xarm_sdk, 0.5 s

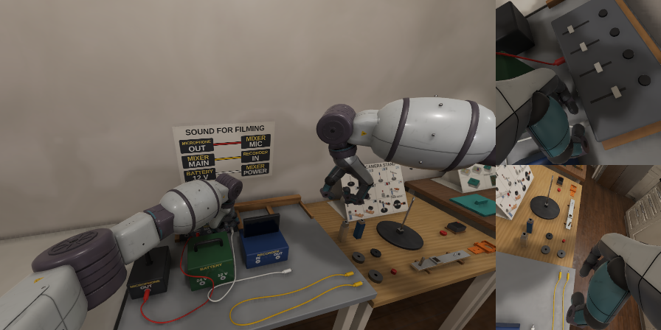R 616 -409 316, 8 23 -97, -31 -92 -25, 19, tips 24 31 134, 25 85 135, 9 54 93. L 868 -102 47, 13 -48 -87, 8 -87 50, 10, tips 24 -36 133, 26 -80 136, 8 -54 93. Base. Head -14 24. Camera 202 -23 663, 89 -21 -41, -23 -97 0
right.set_servo_cartesian([615.8, -409.1, 316.4, -165.7, 0.0, -18.6])
right.set_gripper_position(132)
right.move_thumb(24.0, 30.8, 133.5)
right.move_index(25.3, 85.2, 134.9)
right.move_middle(8.5, 54.3, 92.9)
left.set_servo_cartesian([868.3, -102.0, 47.3, 150.2, -4.4, 7.8])
left.set_gripper_position(75)
left.move_thumb(24.3, -36.2, 133.4)
left.move_index(25.8, -80.1, 135.9)
left.move_middle(8.1, -54.0, 92.5)
base.move(0.0, 0.0, 0.0)
head.move(-13.6, 24.3)

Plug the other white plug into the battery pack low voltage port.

right.set_servo_cartesian([631.5, -356.6, 241.2, -167.8, -0.4, -37.9])
right.set_gripper_position(325)
right.move_thumb(22.3, 11.1, 152.6)
right.move_index(21.8, 103.6, 154.5)
right.move_middle(8.5, 54.3, 93.0)
left.set_servo_cartesian([845.5, -28.8, 131.2, 151.1, -4.6, 8.8])
left.set_gripper_position(78)
left.move_thumb(24.0, -35.9, 133.3)
left.move_index(25.9, -80.3, 136.0)
left.move_middle(8.0, -54.7, 92.3)
base.move(0.2, 0.1, 0.0)
